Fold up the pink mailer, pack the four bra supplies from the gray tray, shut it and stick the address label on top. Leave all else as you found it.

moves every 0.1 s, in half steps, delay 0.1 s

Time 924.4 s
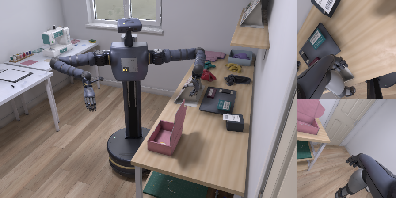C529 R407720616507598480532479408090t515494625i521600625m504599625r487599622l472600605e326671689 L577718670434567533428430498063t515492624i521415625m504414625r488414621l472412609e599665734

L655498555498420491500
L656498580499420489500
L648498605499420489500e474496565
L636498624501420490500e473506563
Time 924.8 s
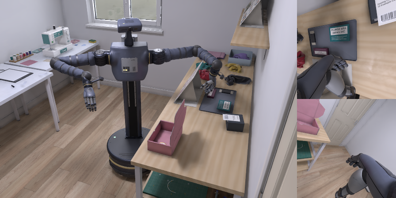C529 R407720616507598480532479408090t515494625i521600625m504599625r487599622l472600605e326670689 L610718680431571490438434457063t515492624i521415625m504414625r488414621l472412609e595664748

L619498638502424492500
L599500643502430494500
L578502643502436494500e469500549
L556502634504444495500e470504543
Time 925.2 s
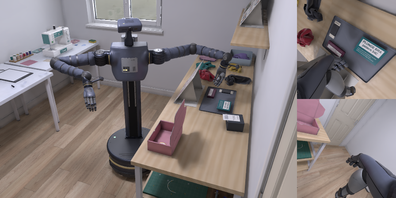C529 R407720616507598480532479408090t515494625i521600625m504599625r487599622l472600605e326671689 L640718712454575452473437427063t515492624i521415625m504414625r488414621l472412609e588665763

L538502616504454495500e477506535
L524502593503464497500e482504526
L515502567502474499500e489498516
L507500538502486499500
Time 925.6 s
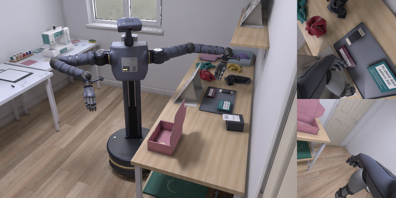C529 R407720616507598480532479408090t515494625i521600625m504599625r487599622l472600605e326670688 L649718734472577442495439421063t515492624i521415625m504414625r488414621l472412609e584666768

L502500513
hold
L501500498500500500500
hold
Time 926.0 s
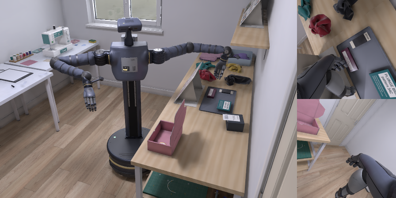C529 R407720616507598480532479408090t515494625i521600625m504599625r487599622l472600605e326670688 L650718738476577441500439421063t515492624i521415625m504414625r488414621l472412609e583665769

hold
L501500498
L507504496503500497500
L515512492508502494500e510482486
L522520490512504493500e515472477
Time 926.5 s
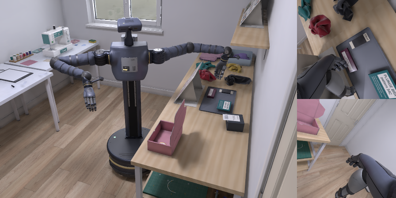C529 R407720616507598480532479408090t515494625i521600625m504599625r487599622l472600605e326670688 L651719738477578442499441420063t515492624i521415625m504414625r488414621l472412609e584665769

L528526490517504493500e520470466
L533534493520504489500e522466461
L534544498522506488500e524470455
L536550505523508486500e523472451
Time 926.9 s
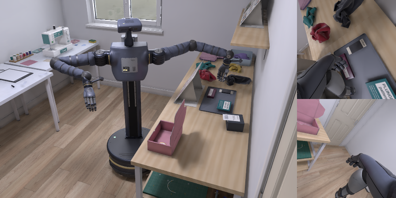C529 R407720616507598480532479408090t515494625i521600625m504599625r487599622l472600605e326670688 L659728737482588456491454412063t515492624i521415625m504414625r488414621l472412609e589657759

L536554513525510485500e522478448
L535556523528510483500e523484444
L533554531527510485500e522492442
L528550540525510485500e520496446
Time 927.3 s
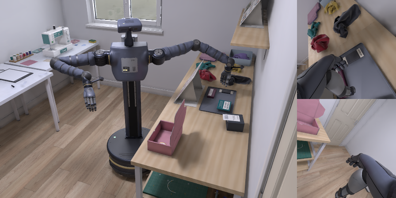C529 R407720616507598480532479408090t515494625i521600625m504599625r487599622l472600605e326671689 L667740742489596476480474406063t515492624i521415625m504414625r488414621l472412609e595654746

L524546545525512487500e517504451
L522538546522512488500e514512460
L518530543520510489500e511512464
L513522539517508493500e509512469
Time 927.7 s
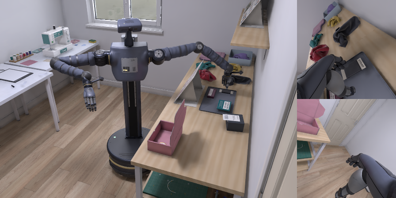C529 R407720616507598480532479408090t515494625i521600625m504599625r487599622l472600605e326671689 L672749751496600491471491405063t515492624i521415625m504414625r488414621l472412609e597655739

L509516532512508493500e507512483
L507510519507506496500e503508489
L503504509505502497500
L501500502
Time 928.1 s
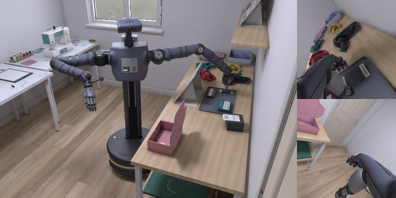C529 R407720616507598480532479408090t515494625i521600625m504599625r487599622l472600605e326671689 L674752757500600500466500406063t515492624i521415625m504414625r488414621l472412609e598657734

hold
hold
hold
L501516498
L499534496499500502500
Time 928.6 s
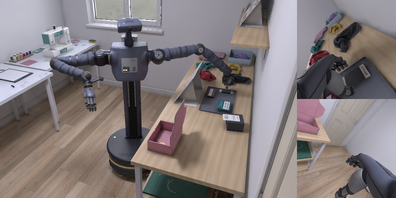C529 R407720616507598480532479408090t515494625i521600625m504599625r487599622l472600605e326671688 L674752758500600500466500406063t515492624i521415625m504414625r488414621l472412609e599657734

L499544498
L500540500
L501530498
L501518498
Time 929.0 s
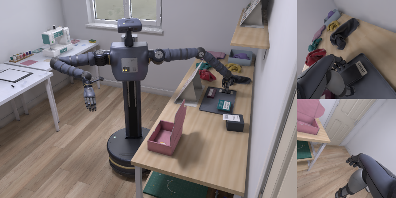C529 R407720616507598480532479408090t515494625i521600625m504599625r487599622l472600605e326671688 L674760757499600500466500406063t515492624i521415625m504414625r488414621l472412609e600664730

L500508500
hold
hold
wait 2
Lt500495500i500506500m500505500r500505500l500506500
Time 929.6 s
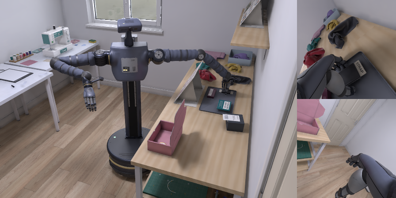C529 R407720616507598480532479408090t515494625i521600625m504599625r487599622l472600605e326670689 L674763757499600500466500406063t515492624i521415625m504414625r488414621l472412609e600667728

hold
Lm500505500r500505500l500505500
Lt500496500i500505500m500505500r500505500l500505500
Lt500496500i500505500m500505500r500505500l500506500
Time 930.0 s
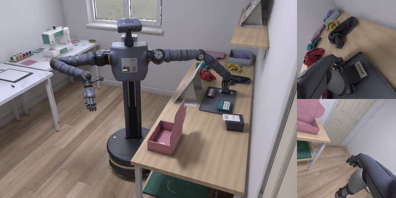C529 R407720616507598480532479408090t515494625i521600625m504599625r487599622l472600605e326670688 L674763757499600500466500406053t515488624i521420625m504419625r488419621l472418609e600667728

Lt500501500i500505500m500505500r500505500l500506500
Lt500497500i500501500m500499500r500500501l500502500
Lt500491499i500502500m500499500r500500501
Lt501485499i500503500m500500499
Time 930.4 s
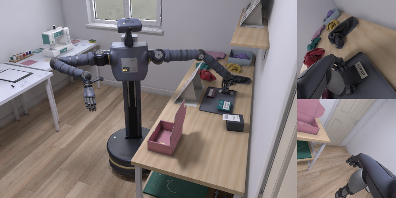C529 R407720616507598480532479408090t515494625i521600625m504599625r487599622l472600605e326670688 L674763757499600500466500406052t515489625i521423625m504422625r488422622l472424609e600667728

Lm500502500r500502499
Li499507499m500505499l500502500
hold
Lt499488498
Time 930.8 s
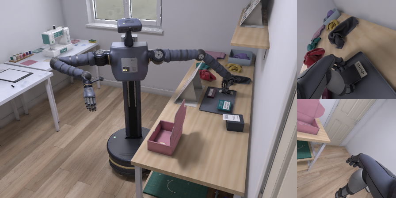C529 R407720616507598480532479408090t515494625i521600625m504599625r487599622l472600605e326670689 L674763757500600500466500406050t516486625i521422626m504421625r487422622l472425609e600667728

Li500507499
hold
hold
L500496500
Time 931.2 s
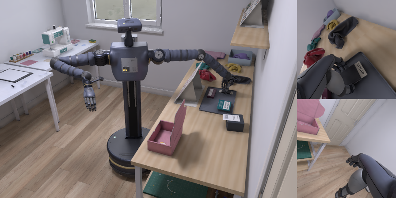C529 R407720616507598480532479408090t515494625i521600625m504599625r487599622l472600605e326671688 L674763757500600500466500406049t515487624i521422625m504422625r487422622l472426609e600667728

L500486500
L499466502
L498444501
L500428500
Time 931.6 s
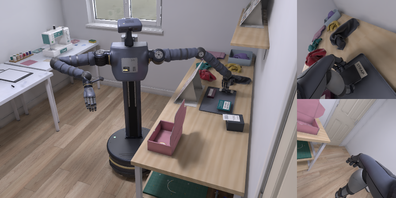C529 R407720616507598480532479408090t515494625i521600625m504599625r487599622l472600605e326671688 L674758757499600500466500406049t515487624i521422625m504422625r487422622l472426609e600663730

L500424500
L500442500
L500474500
hold
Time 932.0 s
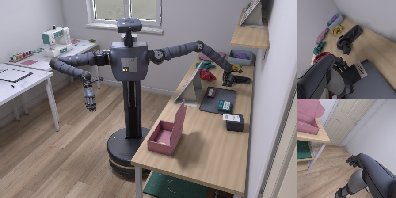C529 R407720616507598480532479408090t515494625i521600625m504599625r487599622l472600605e326671688 L674744757500600500466500406049t515487624i521422625m504422625r487422622l472426609e597652737

hold
hold
hold
hold
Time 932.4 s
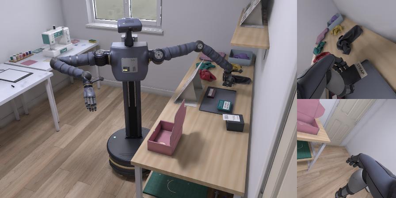C529 R407720616507598480532479408090t515494625i521600625m504599625r487599622l472600605e326671688 L674744757499600500466500406049t515487624i521422625m504422625r487422622l472426609e597652737

L499500498
L497502495498500499500
L494504492499502498500
L490506484499504498500
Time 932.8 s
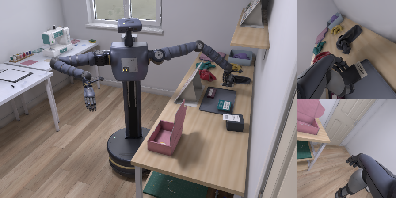C529 R407720616507598480532479408090t515494625i521600625m504599625r487599622l472600605e326670688 L673744756500600499466499406049t515487624i521422625m504422625r487422622l472426609e597652737

L486506477498504499500
L483508472496504499500e494490513
L481510465495508496500
L475508457495510496500
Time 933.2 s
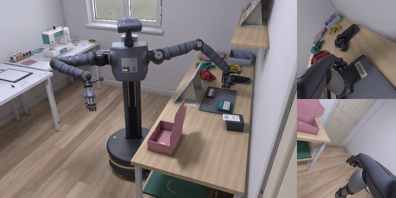C529 R407720616507598480532479408090t515494625i521600625m504599625r487599622l472600605e326671688 L670746750502600497461498408049t515487624i521422625m504422625r487422622l472426609e596648739

L469508449495512496500
L467506442493514496500e490478512
L462504432491520495500e489478516
L457498422491524495500t498487499m501503500e487474517
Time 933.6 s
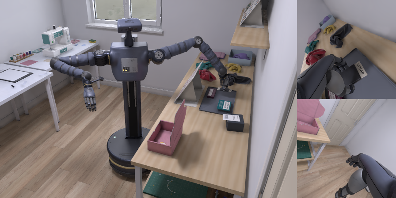C529 R407720616507598480532479408090t515494625i521600625m504599625r487599622l472600605e326671688 L664748738504600492453495412049t515487624i521422625m504422625r487422622l472426609e594644740

L451490414489530495500e485476523
L447482407487536496500e482478532
L441470399484544497500e476484545
L435458397482550497500e469490562
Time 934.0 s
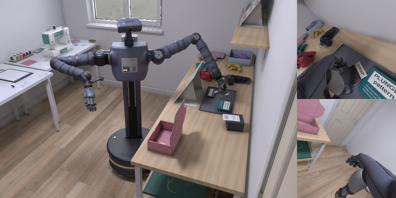C529 R407720616507598480532479408090t515494625i521600625m504599625r487599622l472600605e326670688 L652745718505598483432490427050t513487624i521423625m504422625r487421622l472426609e591639745

L436448408484552497500t501487498e466504571
L441444424485550500500e468520572
L444446435485548502500e466528573
L448446443484546504500e467538567
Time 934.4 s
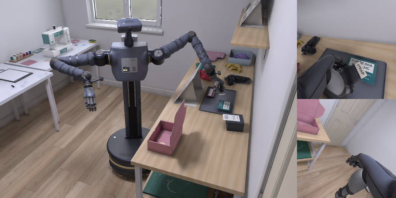C529 R407720616507598480532479408090t515494625i521600625m504599625r487599622l472600605e326671688 L638733698497596471410485460050t514487624i521423625m504422625r487421622l472426609e584640760

L450444452486546504500e470550560
L451442460488544505500e471556554
L452444467488542505500e474558544
L454446474489540507500e479562535
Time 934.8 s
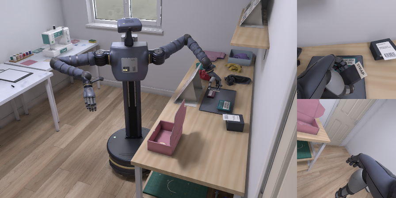C529 R407720616507598480532479408090t515494625i521600625m504599625r487599622l472600605e326670688 L627720688483592465402480494050t514487624i521423625m504422625r487421622l472426609e577650773

L454446478489540507500e484566526
L455446484489538507500e489566516
L455446489491536508500e495560509
L454448493493536508500t502488499m499504499e500558500
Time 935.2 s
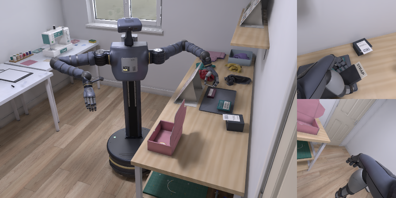C529 R407720616507598480532479408090t515494625i521600625m504599625r487599622l472600605e326670688 L616708684468588465406476524049t514487624i521423625m504422625r487421622l472426609e573664780

L455452497493534508500e501554496
L458454502493532510500e502546494
L459460504493530510500e505540489
L463464506495526509500e508534488
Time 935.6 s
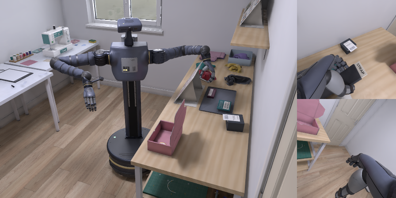C529 R407720616507598480532479408090t515494625i521600625m504599625r487599622l472600605e326670688 L605697684454584470417472548049t515487624i521423625m503422625r487422621l472426609e573675779

L469470507496520507500t499487499e505524491
L475476507496516507500e505518491
L481486507498512506500e505516491
L488492505
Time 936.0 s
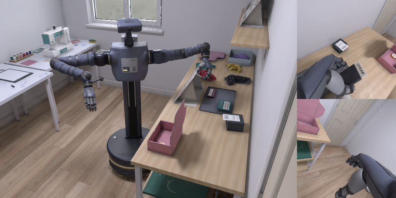C529 R407720616507598480532479408090t515494625i521600625m504599625r487599622l472600605e326671688 L598691686446580475427470561049t515487624i521423625m503422625r487422621l472426609e574682777

L496496501499502502500
hold
hold
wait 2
L499498496
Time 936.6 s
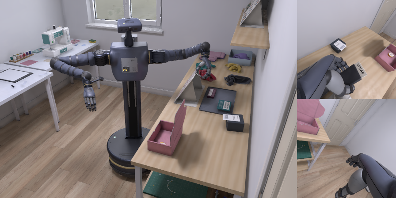C529 R407720616507598480532479408090t515494625i521600625m504599625r487599622l472600605e326670689 L597691686445580475428469562049t515487624i521423625m503422625r487422621l472426609e574682777

L496494486502500501500
L493488475503498503500
L489484461503498505500e530488471
L483480451503498505500e537488461
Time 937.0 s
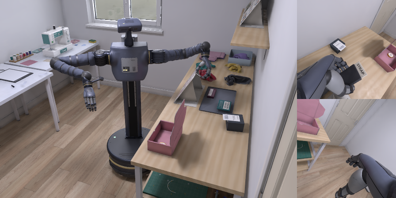C529 R407720616507598480532479408090t515494625i521600625m504599625r487599622l472600605e326670688 L596689682444579476428467561049t515487624i521423625m503422625r487422621l472426609e579680773

L478476441505496506500e540482458
L471474435504496507500e543476446
L462472426505496510500e546474437
L453470419505496510500e548470425
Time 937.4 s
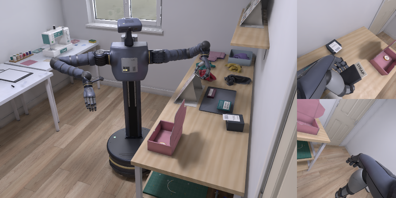C529 R407720616507598480532479408090t515494625i521600625m504599625r487599622l472600605e326670688 L590683668440577477428461558049t515487624i521423625m503422625r487422621l472426609e588675761

L444470414505494510500e546472418
L432472413507494512500
L421474414507494512500
L413476415507494512500
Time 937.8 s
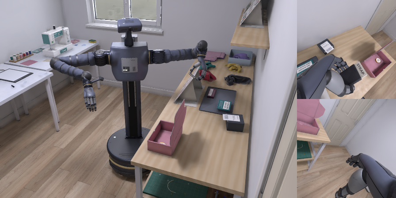C529 R407720616507598480532479408090t515494625i521600625m504599625r487599622l472600605e326670688 L579677652435573478430454554049t515487624i521423625m503422625r487422621l472426609e596670747

L401478418506494514500
L391480424506494514500
L387484433506494514500
L382486442506494516500
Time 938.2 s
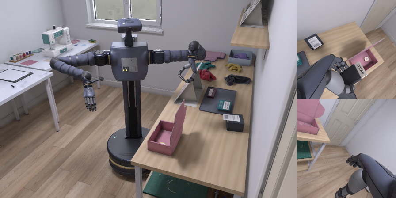C529 R407720616507598480532479408090t515494625i521600625m504599625r487599622l472600605e326670688 L557672634429568479432444548049t515487624i521423625m503422625r487422621l472426609e601665722

L381488452506494516500
L384492463504494514500e479494396
L387494472505494512500e475498403
L393496482505494512500e469498409
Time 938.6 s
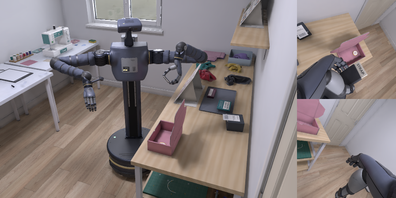C529 R407720616507598480532479408090t515494625i521600625m504599625r487599622l472600605e326671688 L527670622423560479438434542049t515487624i521423625m503422625r487422621l472426609e596662692

L401496489505496512500e469500422
L411496496503496511500e468502432
L425496500502496509500e469500443
L439498502502498507500e473504452
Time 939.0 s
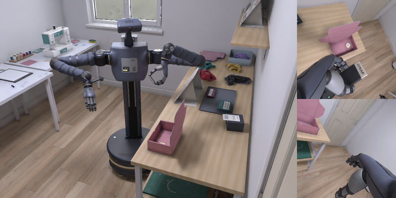C529 R407720616507598480532479408090t515494625i521600625m504599625r487599622l472600605e326671688 L508669620419555478441428538049t515487624i521423625m503422625r487422621l472426609e591662679

L451500504502498507500
L463500504
L478498504501500502500
L491498503
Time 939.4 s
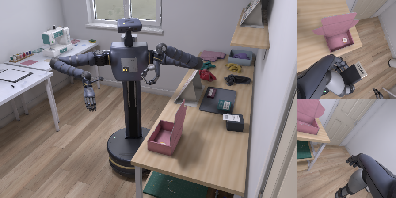C529 R407720616507598480532479408090t515494625i521600625m504599625r487599622l472600605e326670688 L496668620417551478444425536049t515487624i521423625m503422625r487422621l472426609e585662670

hold
L500500500t499487499m501503500
hold
hold
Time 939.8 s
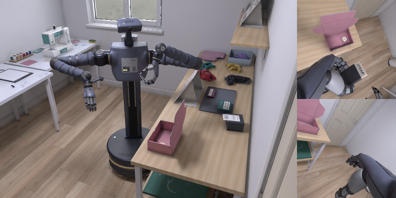C529 R407720616507598480532479408090t515494625i521600625m504599625r487599622l472600605e326670688 L495668621417551478444425535050t514487624i521423625m503422625r487422621l472426609e585662670

L501502496
L507516483502500492500
L517544457506498481500
L528576429509498469500
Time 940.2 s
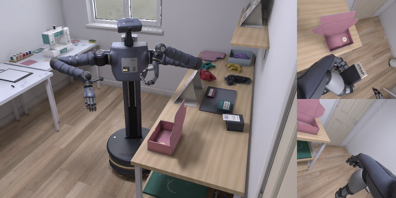C529 R407720616507598480532479408090t515494625i521600625m504599625r487599622l472600605e326670688 L496670619418553478443426535050t514487625i521423625m504422625r487421621l472426609e584662669

L541610412511498455500
L559640409516500440500e455532447
Re499502502 L573658417518504432500e450542450
L580662436517506430500e454544459
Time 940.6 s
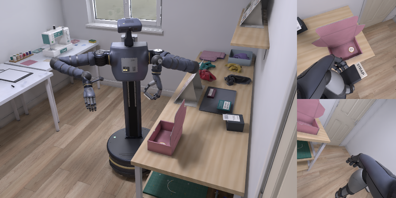C529 R407720616507598480532479408090t515494625i521600625m504599625r487599622l472600605e326671688 L506694601440578484421446529050t514487625i521423625m504422625r487421621l472426609e577666660

L582650456514510433500e464546473
L577628473511510443500e474548484
L569600487507508454500e483542493
L552570495504508466500e494528500
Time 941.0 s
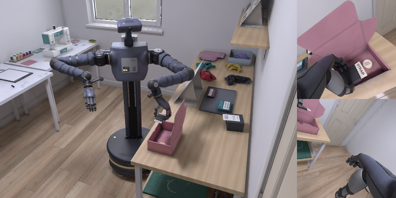C529 R407720616507598480532479408090t515494625i521600625m504599625r487599622l472600605e326671689 L526730591487599498406488531050t514487625i521423625m504422625r487421621l472426609e568679654

L532540497502506480500e498516501
L513516500500502492500
hold
hold
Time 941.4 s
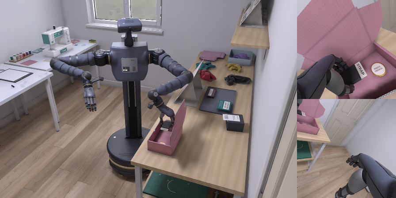C529 R407720616507598480532479408090t515494625i521600625m504599625r487599622l472600605e326671689 L533737590500600500406500534050t514487625i521423625m504422625r487421621l472426609e568681654

L500528500t501487498i501506499
L502558501
L502568501
L502566499498500499500
